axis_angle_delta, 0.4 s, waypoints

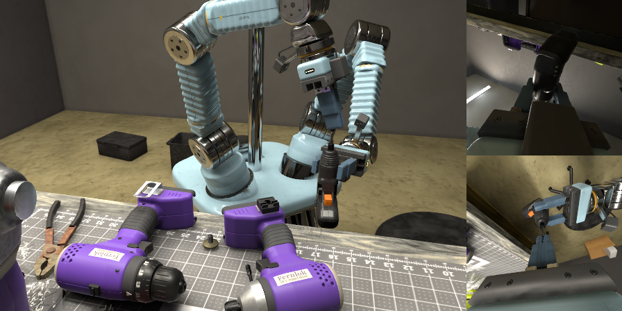R 512 -169 122, 31 16 -94, -45 89 0, 2. L 510 -172 24, 45 -88 16, 89 46 0, 41. Camera 1037 -686 366, -80 45 -40, 49 87 -1

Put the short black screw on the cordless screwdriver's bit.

right position: 0.0 -0.1 -0.1; gripper: 2.4
left position: 0.0 0.0 0.1; rotation: -0.71 -0.70 -0.02 0.2; gripper: 3.2
